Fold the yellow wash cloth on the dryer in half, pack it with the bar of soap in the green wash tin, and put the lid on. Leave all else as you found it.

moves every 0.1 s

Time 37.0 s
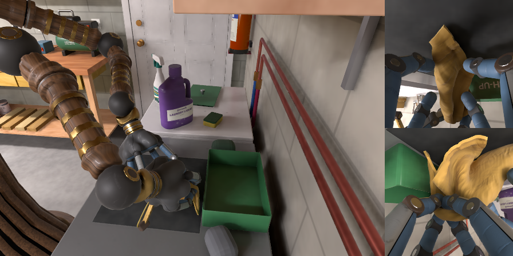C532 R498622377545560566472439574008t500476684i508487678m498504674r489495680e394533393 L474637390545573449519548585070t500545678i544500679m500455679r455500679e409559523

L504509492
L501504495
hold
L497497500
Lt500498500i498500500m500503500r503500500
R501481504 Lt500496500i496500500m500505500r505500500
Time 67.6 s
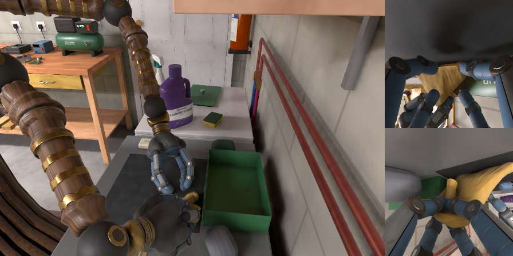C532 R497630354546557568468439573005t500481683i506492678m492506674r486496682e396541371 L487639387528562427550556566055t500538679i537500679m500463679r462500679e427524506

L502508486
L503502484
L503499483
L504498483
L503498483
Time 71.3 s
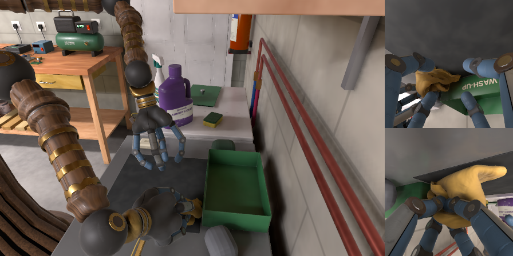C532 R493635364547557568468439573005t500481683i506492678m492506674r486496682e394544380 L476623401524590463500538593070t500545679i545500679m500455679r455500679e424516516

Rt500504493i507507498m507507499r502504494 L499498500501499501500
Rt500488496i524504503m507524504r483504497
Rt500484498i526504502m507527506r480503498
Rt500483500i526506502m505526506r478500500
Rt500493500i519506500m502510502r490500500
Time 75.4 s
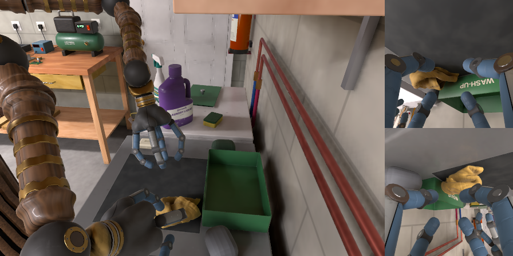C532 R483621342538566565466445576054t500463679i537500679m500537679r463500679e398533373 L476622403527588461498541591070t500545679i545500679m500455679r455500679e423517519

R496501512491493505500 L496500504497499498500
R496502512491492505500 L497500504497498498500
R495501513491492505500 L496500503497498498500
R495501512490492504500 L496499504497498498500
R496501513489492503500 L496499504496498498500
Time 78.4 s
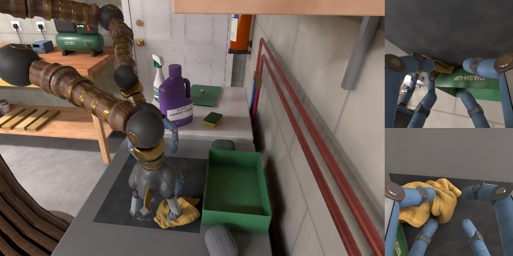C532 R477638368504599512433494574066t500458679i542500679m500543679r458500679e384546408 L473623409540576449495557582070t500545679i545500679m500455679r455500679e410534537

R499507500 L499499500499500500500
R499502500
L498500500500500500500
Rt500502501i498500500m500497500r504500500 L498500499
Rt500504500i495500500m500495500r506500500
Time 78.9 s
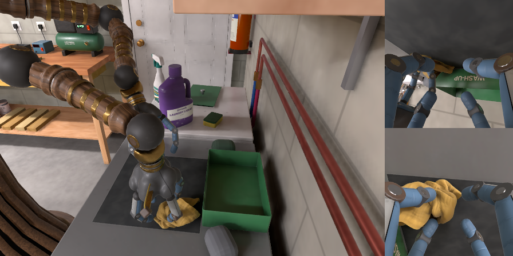C532 R477639368504599512433494574063t500459679i541500679m500542679r459500679e383547408 L473623410540576449495557582070t500545679i545500679m500455679r455500679e410534538

Rt500504500
Rt500505500i495500500m500495500r506500500
Rt500505500i495500500m500495500r506500500
Rt500505500i495500500m500495500r506500500
Rt500505500i495500500m500495500r506500499
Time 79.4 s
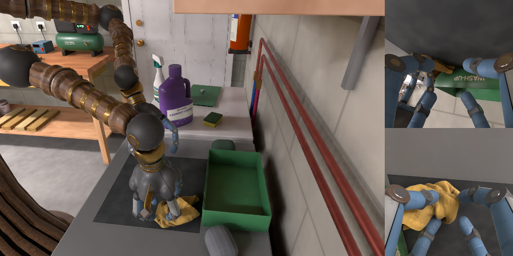C532 R478639368504599512433494574050t500465679i534500679m500534679r468500679e383547408 L473623410540576449495557582070t500545679i545500679m500455679r455500679e410534538

Rt500505500i495500500m500495500r506500499
Rt500505500i495500500m500495500r506500500
Rt500506500i495500500m500495500r505499500
Rt500506499i495500500m500495500r506499500
Rt500507499i495500500m500494500r507499499
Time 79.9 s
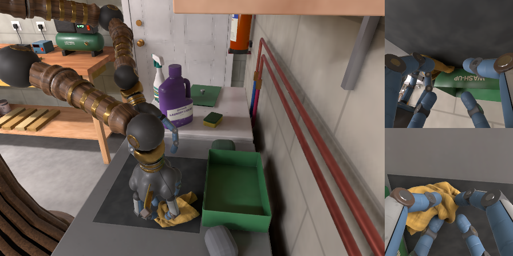C532 R478639368504599512433494574037t500471680i527500679m500527679r474501680e383547408 L473623409540576449495557582070t500545679i545500679m500455679r455500679e410534538

Rt500501499i495500500m500494500r507499499
Ri494500500m500494500r507499499
Ri494500500m500494500r507499499
Ri494500500m500494500r507499499
Ri494500499m500493499r508499498
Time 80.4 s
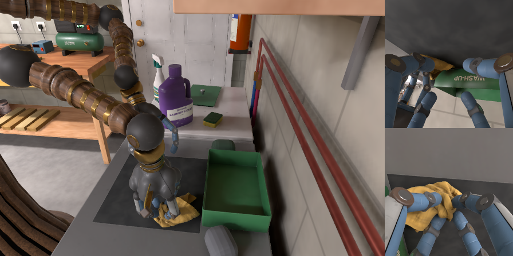C532 R477639368504599512433494574030t500470679i520500680m500520680r479500681e383547408 L473623410540576449495557582070t500545679i545500679m500455679r455500679e410534538

Ri493500499m500493499r508500499
Ri493500499m500493499r504500498
Ri493500499m499493499
Ri492500499m499492499
Ri491501498m500491498
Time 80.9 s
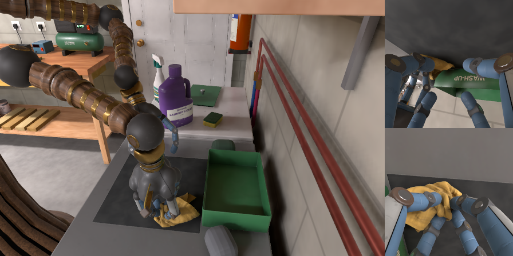C532 R477639368504599512433494574025t500470679i516499681m500515681r479500681e383547408 L473623410540576449495557582070t500545679i545500679m500455679r455500679e410534538

Ri491501498m500496498
Rt500506497i488501493m500488493r512500494
Rt500517492i474501483m500473483r526500485
Rt500525487i462501471m500461472r538500474
Rt500524486i459502468m500459468r541501471
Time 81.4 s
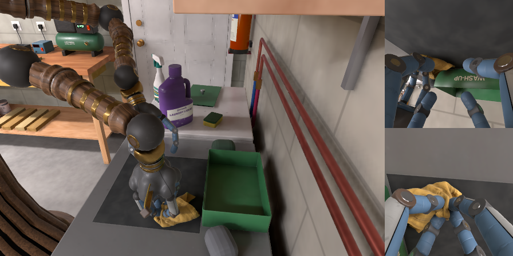C532 R477639368504599512433494574013t500477676i512497680m500510679r482498679e383547408 L473623410540576449495557582070t500545679i545500679m500455679r455500679e410534538

hold
hold
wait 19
R501495498502502499500
R503490498505503498500
R504486498507503498500e507494489
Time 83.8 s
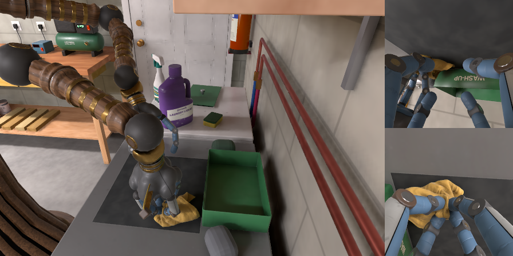C532 R479636368506598517435491576013t500478676i512497680m500510679r482498679e384546407 L473623410540576449495557582070t500545679i545500679m500455679r455500679e410534538

R505485498508504498500
R505484498509504497500
R505483498509504497500
R505484498509504497500
R506487498509505497500
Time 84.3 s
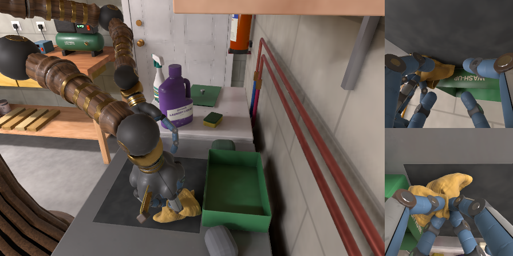C532 R483628368512594532441482578012t500478676i512497680m500510679r483498679e388540403 L473623410540576449495557582070t500545679i545500679m500455679r455500679e410534538

R506489498510505497500
R505491497510505498500
R506491498510505498500
R506491498510505497500
R505492498510505496500
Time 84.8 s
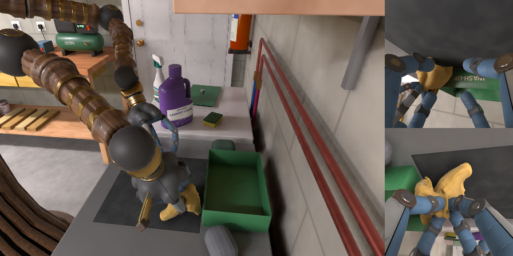C532 R487624368520586547447469579012t500478676i512496680m500510679r483498679e392536397 L473623409540576449495557582070t500545679i545500679m500455679r455500679e410534538

R505492498510505496500
R506491498510505496500
R506492498510504496500
R505493498509504495500
R505492498509504495500
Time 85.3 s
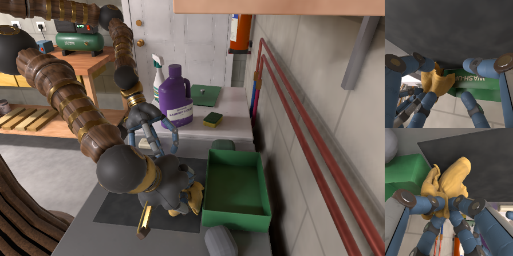C532 R491619368530575559451459577012t500478676i512496680m501510679r483498679e394533392 L473623409540576449495557582070t500545679i545500679m500455679r455500679e410534538

R505492499509504495500
R506491498508503494500
R505492499508503494500
R505492498508503494500
R504494498507503495500
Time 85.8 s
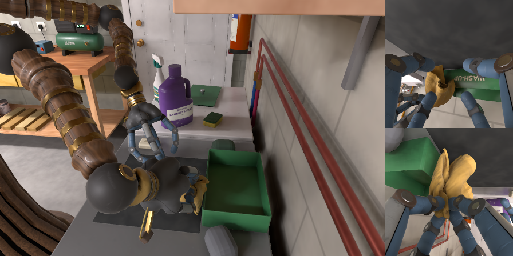C532 R495615368541562567451453573012t500478676i512496680m501510679r483497679e396531387 L473623410540576449495557582070t500545679i545500679m500455679r455500679e410534538

R502495498505502496500
R500496500
hold
hold
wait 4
L499499499t500499500i499500500m500501500r501500500
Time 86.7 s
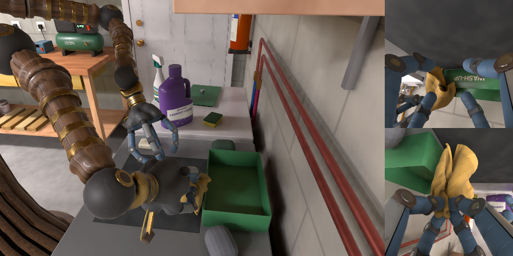C532 R496614368543559569450452572012t500478676i512496680m501509679r483497679e396531386 L473623409540576449495557582070t500545679i545500679m500455679r455500679e410534538

R498499499499502500500 L499499498498499502500t500495500i495500500m500505500r505500500
R499498499498503502500 L500500496496498504500
R499497500497504503500 L501502494494496506500t500495500i495500500m500506500r505500500
R499497500496505504500 L502503492493495508500t500495500i495500500m500506500r505500500
R499498500496505505500 L503503492492495509500t500495500i495500500m500505500r505500500
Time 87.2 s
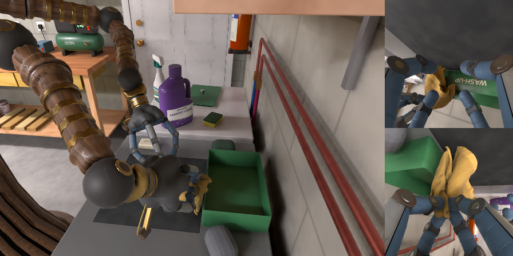C532 R496614368544564563457453577012t500478676i512496680m501509679r483497679e395529390 L474624407536575445485563576057t500538679i539500679m500462679r461500679e410537537

R498497501496505505500 L503502492491494508500t500493497i490500496m500510496r510500496
R498498500495506505500m499462470 L502503492490494508500t500498500i498500500m500502500r502500500
R499497501495505505500 L502503492490494508500
R499497500495505505500 L502503492490493508500
R499498500496505505500 L501504491490493507500e497515496
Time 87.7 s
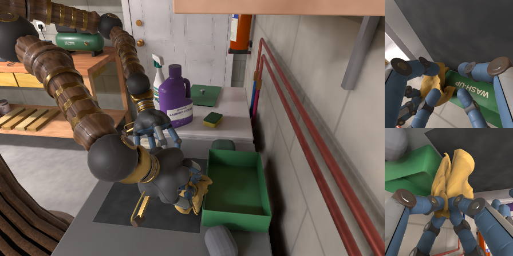C532 R496614368543573553469456585012t500478676i512495680m501509679r484497679e394526397 L476626403531569435466572561049t500534679i535500679m500466679r465500679e408544536

R499498500496505505500 L501503491490493507500e496516496
R499497500495505505500e497503506 L502503492489493507500e494519497
R499497500495505506500 L502503492489492506500e493522496
R498498501495505506500 L502504492489492506500e491524496
R499497500495505505500m498463470 L501504492489492506500e490526495
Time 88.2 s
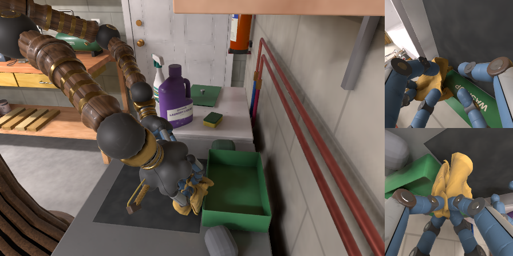C532 R496613368539582543482461590011t500477676i512495680m502508678r484497679e392526402 L478628398533559426449577539049t500534679i535500679m500466679r465500679e403555535

R499498501495504505500 L501503491489492506500
R499498501495504506500r537503472 L501503491489491506500
R499497500495504506500 L501503491489491505500
R499498499495504505500 L500504491489491505500
R499498500496504505500 L501504492489490505500
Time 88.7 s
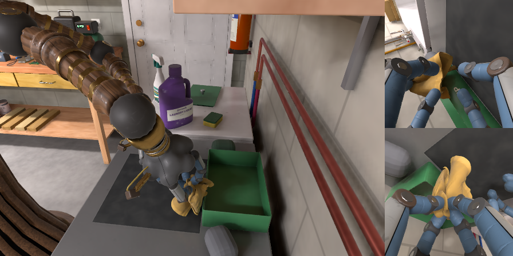C532 R497613368533589532493469595011t500477676i512495680m503508678r485497678e391525405 L480630393539547421436576513049t500534679i535500679m500466679r465500679e394572533

R499498500496504506500m497464471 L501504491489490504500
R499497500495504506500 L501503491488490504500
R499497500495504506500 L501504491488490504500
R499498500495504505500 L500504491489490504500
R499498500496503504500 L500502493491492503500
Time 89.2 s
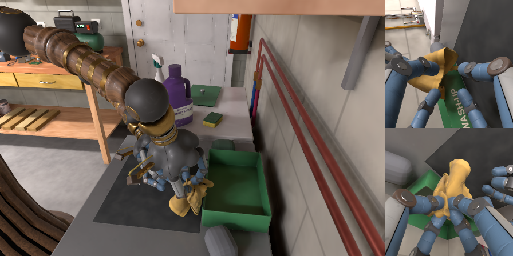C532 R497613368524594522503477597010t500477676i512495680m504507678r485497678e390526405 L482632389551533421430570485049t500534679i535500679m500466679r465500679e378594523

R499498500497502503500 L500501495494494502500
L500500497
hold
hold
L498499499
hold
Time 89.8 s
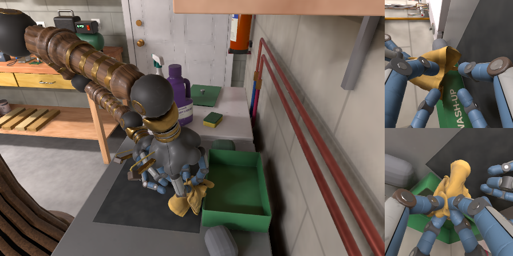C532 R497613368522596519505479598010t500477676i512495680m504507677r485497678e391526405 L482632388554530422430567477049t500534679i535500679m500466679r465500679e373599519

hold
L494500495500497500500t500503500i502500500m500497500r498500500
L490500492500494500500
L487501490500491500500i502500500r498500500e459533464
L487501490500490500500e459529460
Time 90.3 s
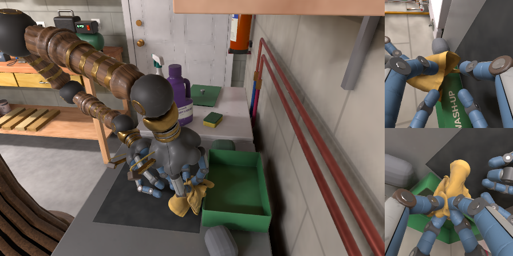C532 R497613368522596519505479598010t500477676i512495680m504507677r485497678e391526405 L479633385561530427432567471055t500537679i537500679m500463679r463500679e361609509

L488501489500489500500e457527454
L489500488500489499500
L492501487500489500500
L494501486501489500500
L495502486501490500500e483506464
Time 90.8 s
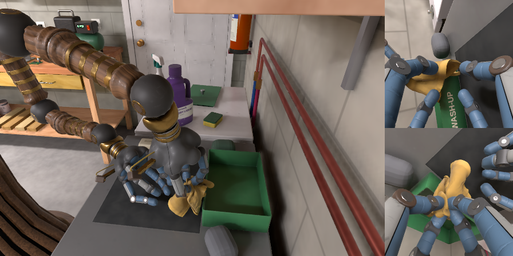C532 R497613368522596519505479598010t500477676i512495680m504507677r485497678e391526405 L476634378574531440439567459055t500537679i537500679m500463679r463500679e340620483

L497503487501490500500e497502480
L502502486500491500500e512498492
L506501484500493500500e524495498
L511499486500496500500e529494499
L513499488500498500500e529493499
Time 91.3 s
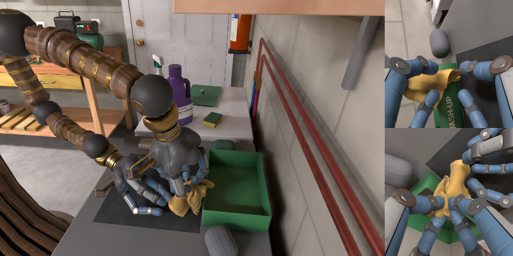C532 R497613368522596519505479598010t500477676i512495680m504507677r485497678e391526405 L480635371581531450444567452055t500537679i537500679m500463679r463500679e346619478

L514500488
L514500489
L514499490
L512499491
L507499494
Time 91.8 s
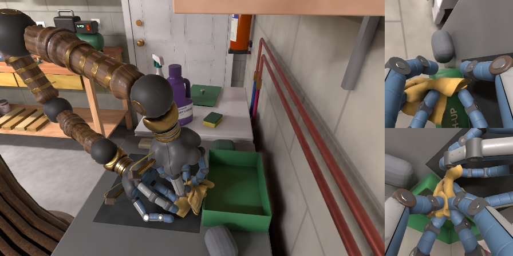C532 R497613368522596519505479598010t500477676i512495680m504507677r485497678e391526405 L488635366581531450444567451055t500537679i537500679m500463679r463500679e358615477

hold
hold
hold
Lm501500500
hold
hold
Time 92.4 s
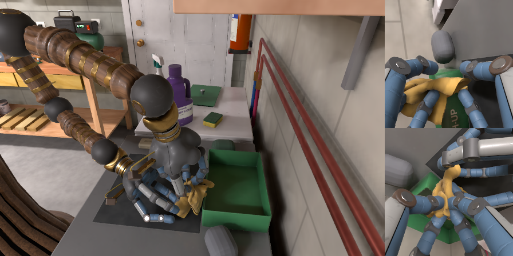C532 R497613368522596519505479598010t500477676i512495680m504507677r485497678e391526405 L489635366581531450444567451055t500537679i537500679m500463679r463500679e359615476

L502499498t500496500i496500500m500504500r504500500
L506500496t500495500i495500500m500505500r505500500
L507500495t500495500i495500500m500505500r505500500
L506501495t500496499i495500498m500505498r506500498
L503499496t500489495i485500493m499515493r516500493
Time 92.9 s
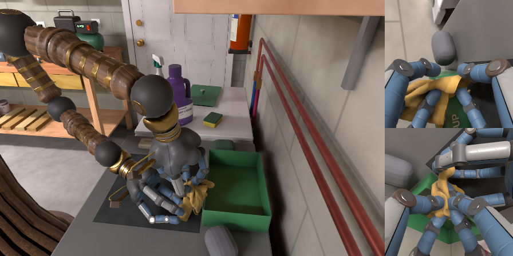C532 R497613368522596519505479598010t500477676i512495680m504507677r485497678e391526405 L492636364581531450444567451042t500531678i531500678m501470678r470500678e363614475

Lt500497498i495500498m499504498r505500498
Lt500495498i493500497m499507497r507500497
Lt500494498i490500496m500510496r509500496
Lt500485492i478500488m500522488r521500488
Lt500481490i474500484m500527484r526500484
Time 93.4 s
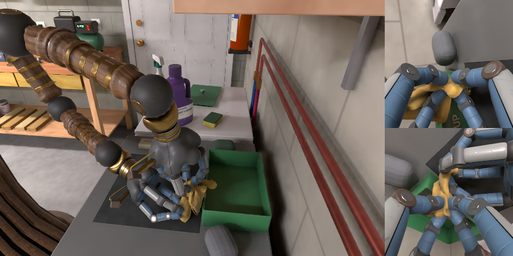C532 R497613368522596519505479598010t500477676i512495680m504507677r485497678e390526405 L492636364581531450444567451012t500517672i514502671m499485671r487500670e363613475

Lt500485492i479499487r521500487
hold
Lt500488493i482497488m501520488
Li481497488r519501488
Lt500488493m501521487
Li481497487r520500487
Lt500487492i480497486m501522486
Lr521500486
Lt500486492
hold
Li479497486
Lt500486491m501523485r522501485
hold
Li479497485
Lt500485491
hold
Lt500486491
Lt500493495i488497492m502514492r513501492
Lt500507502i506497502m502497502r495501502
Lt500516505i519497506m501483506r482501506
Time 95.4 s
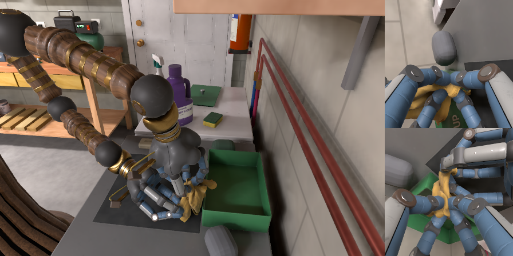C532 R497613368522596519505479598010t500477676i512495680m504507677r485497678e391526405 L492636364581531450444567451011t500516674i513503672m499486673r487500673e363613475

Lt500517505i521496507m501481507r480500507
Li518497505m500481505
Lt500504501i507499502m501487503r493500502
Lm501491502
Li499501500m501494502
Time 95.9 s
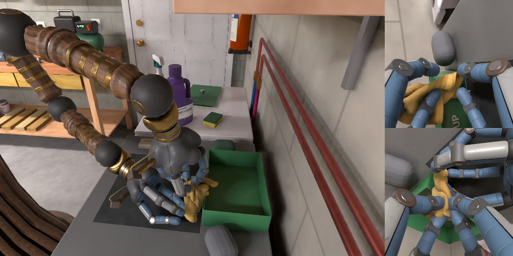C532 R497613368522596519505479598010t500477676i512495680m504507677r485497678e391526405 L492636364581531450444567451048t500532679i533499679m500465679r468500679e363613475

L499499500
L498499500m501498501
L493499502i499500500r501500500
L488499505m501500500
L487499505501500501500m500501500
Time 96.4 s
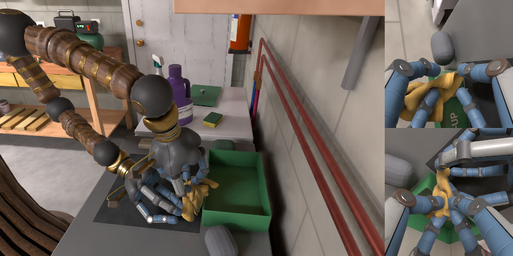C532 R497613368522596519505479598010t500477676i512495680m504507677r485497678e391526405 L490636365581531450444567451049t500532679i532500679m501464680r468500679e360615476

L489500504501499502500m500503500
L493501502502498502500m500504499e502499501
L496502500503498502500
L498502500502497503500
L498501500502497503500
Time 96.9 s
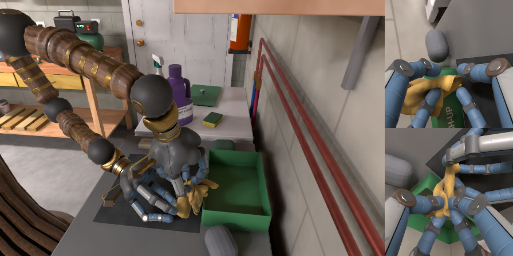C532 R497613368522596519505479598010t500477676i512495680m504507677r485497678e391526405 L487637366581537454443566452045t500532679i532500679m500467679r469500679e359615476

L498500501502498503500
L498501501502498504500
L497501500502497504500
L498501500502497503500
L498501500502497503500
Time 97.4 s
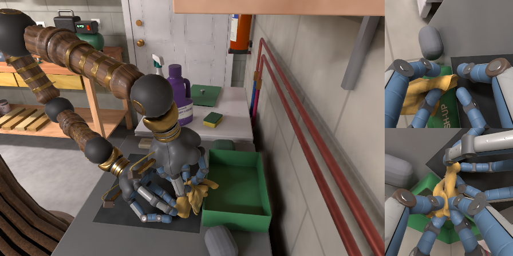C532 R497613368522596519505479598010t500477676i512495680m504507677r485497678e391526405 L486639367580543459441564451045t500532679i532500679m501467679r469500679e361614475

L498501500502497503500
L498501500502498504500
L498501501502498504500
L498501501502497503500
L498502500501497504500
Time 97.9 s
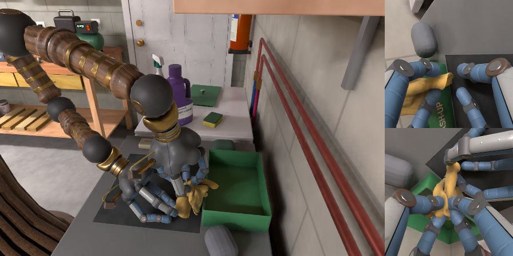C532 R497613368522596519505479598010t500477676i512495680m504507677r485497678e391526405 L486640368579550465439562450045t500532679i532500679m500467679r469500679e364613473

L498501500501498504500
L498500500501498503500
hold
hold
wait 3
Lt500499500m499501500r501500500
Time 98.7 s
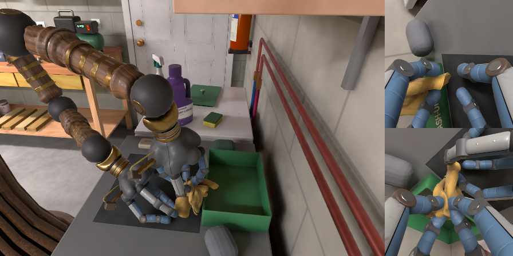C532 R497613368522596519505479598010t500477676i512495680m504507677r485497678e390526405 L485641368578554467438559449045t500532679i532500679m501467679r469500679e366612472

R498498499 L503499498i499500500
R498497499 L507499497501499500500t500493497i490500496m500511496r510500496
R499496500 L509499497t500498500i498500500m500503500r502500500
L509499497t500495498i493500497m500508497r507500497
R498496499 L508498497t500488494i483500491m500517491r517500491
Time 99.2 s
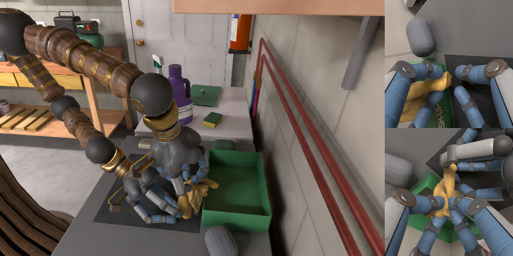C532 R497612368522596519505479598010t500477676i512495680m504507677r485497678e391525405 L489641367578554469438560449035t500528678i527500677m500473678r474500677e370610471

R498496499 L507499497t500499500i499500500m500501500r501500500
R498497499500500500500 Lt500495498i492500497m500508497r508500497
L500499499t500507504i510500506m500489506r489500506
Lt500505503
Lt500504503i506500504m500495504r494500504
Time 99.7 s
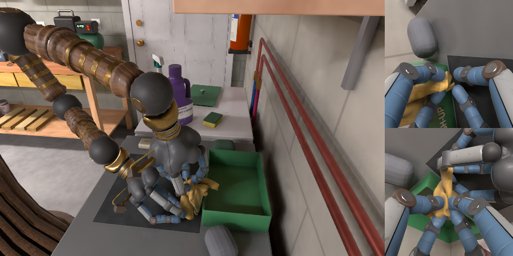C532 R497612368522596519505479598010t500477676i512495680m504507677r485497678e391525405 L492641366578554469438560449030t500526678i524500677m500476677r476500677e372609470

R499498500 Lt500497502i498500502m500502502r501500502
hold
Lt500495500i495500500m500505500r505500500
Lt500494500i494500500m500506500r506500500
Lt500494500i494500500m500506500
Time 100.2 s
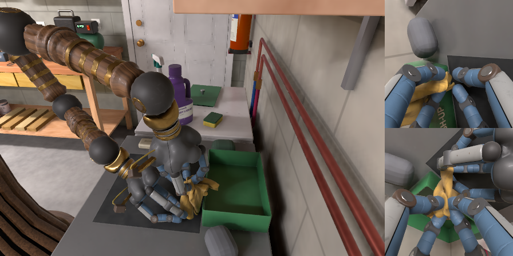C532 R497612368522596519505479598010t500477676i512495680m504507677r485497678e391525405 L492641366578554469438560449022t500521679i521500679m500480679r479500679e372609470

Lt500494500i494500500m500506500r506500500
Lt500494499i493500499m500506499r506500499
Lt500494499i493500499m500507499r506500499
Lt500494499i493499499m501507499r506500499
Lt500495500i493499499m501507499r505500500
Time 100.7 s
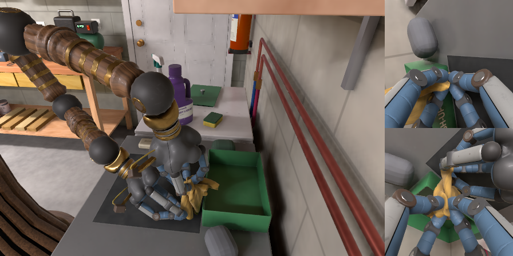C532 R497612368522596519505479598010t500477676i512495680m504507677r485497678e391525405 L492641366578554469438560449007t500512679i514501680m498486680r487500679e372609470

Lt500495500i492499498m502508498r505500500
R498498499 Lt500494500i496499498m502504498r506500500
Lt500493499r508500500
Lt500492499r509500500
Lt500493499i492499497m501507497r510501498
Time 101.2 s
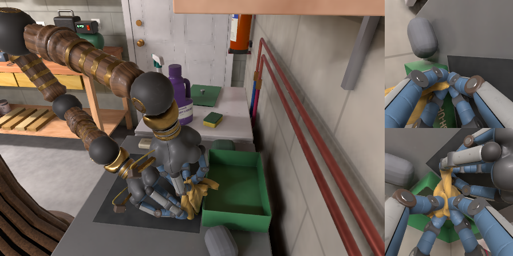C532 R497612368522596519505479598010t500477676i512495680m504507677r485497678e391525405 L492641366578554469438560449003t500508681i515501681m499485681r489498683e372609470

Lt500486491i477499488m501522488r522502486
Lt500476482i463499476m501536476r537502473
Lt500469476i455498465m501545465r547502462
Lt500469478i456498466m502544466r546502464
hold
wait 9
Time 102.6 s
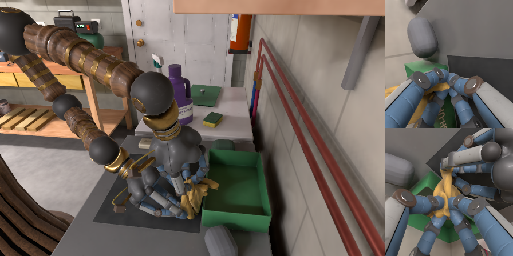C532 R497612368522596519505479598010t500477676i512495680m504507677r485497678e391525405 L492641366578554469438560449000t500506680i513502681m498487681r490498682e372609470

L492496502
L486494505e494504505
L482493507
L482492508500501499500
L485492507501503499500
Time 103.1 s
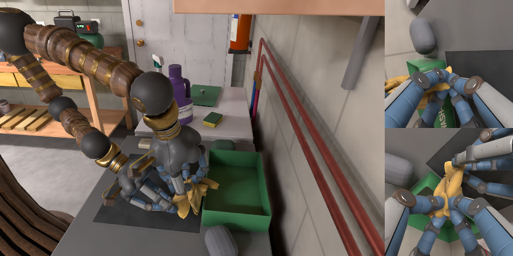C532 R497612368522596520505479598010t500477676i512495680m504507677r485497678e391525405 L484638369578554467438560450000t500506680i513502681m498487681r490498682e366613473

L488493506502504498500
L492494506502505497500
L495495505502506497500
L496494504503506497500
L495495503502506498500
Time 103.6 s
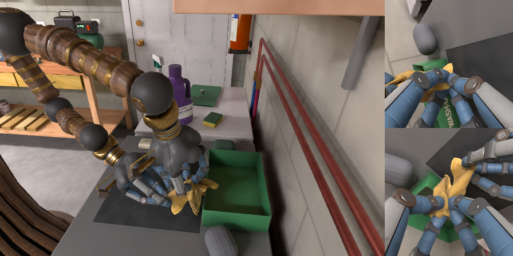C532 R497612368522596519505479598010t500477676i512495680m504507677r485497678e391525405 L481635372577552462436565459000t500506680i513502681m498487681r490498682e359615476

L495494504502506497500
L495494504502506497500
L496495504502506497500
L496495504501506497500e499500509
L495495504501506497500
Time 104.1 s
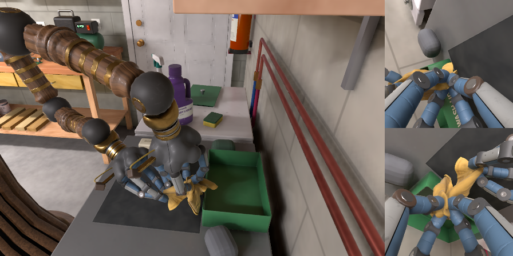C532 R497612368522596520505479598010t500477676i512495680m504507677r485497678e391525405 L479632374574549455435570469000t500506680i513502681m498488681r490498682e356616480

L495495505501506497500
L495495504501506497500m502543467
L496494504501506497500
L496495504501506497500
L496496503501505497500
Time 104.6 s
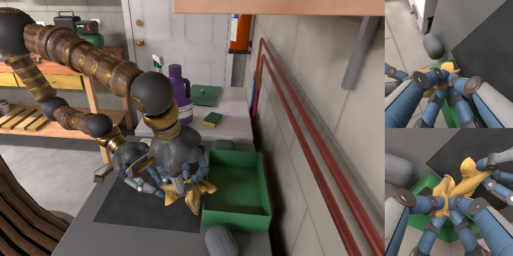C532 R497612368522596519505479598010t500478676i512495680m504507677r485497678e391525405 L477630377572546447436574477000t500506680i513502681m498488681r490498682e352617483

L497497501
hold
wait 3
Rt500518490i465504473m496470476r531503477
Rt500506496i487504489m496492491r512503490
Rt500493501i516504500m496521502r489503499
